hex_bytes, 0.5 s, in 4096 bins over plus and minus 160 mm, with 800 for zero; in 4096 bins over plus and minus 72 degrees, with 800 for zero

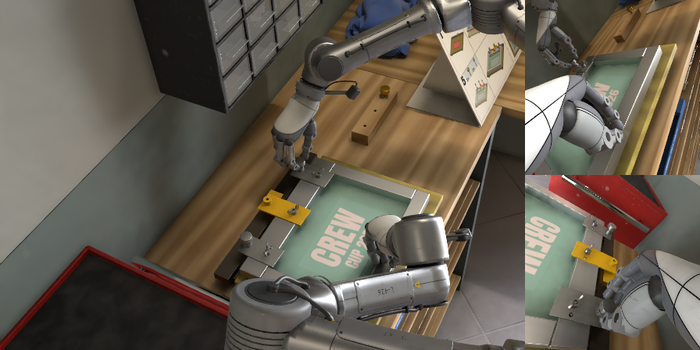R -31 1026 1000, 0 100 0, -74 0 -67, 20, tips 15 32 135, 26 68 135, 7 68 135, -11 44 71. L 136 1048 734, 0 100 1, 36 1 -93, 0, tips 18 -44 133, 24 -57 134, 6 -59 134, -11 -61 131. Base. Camera 1926, -8 73 68, 99 11 0

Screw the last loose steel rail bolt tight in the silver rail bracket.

7F47F87FF80A7FBB00FAE8098C87C57EE7AD7E97FB7B27E28008017D0800800800800800800FA5800800800800800800800800800800800800800800800
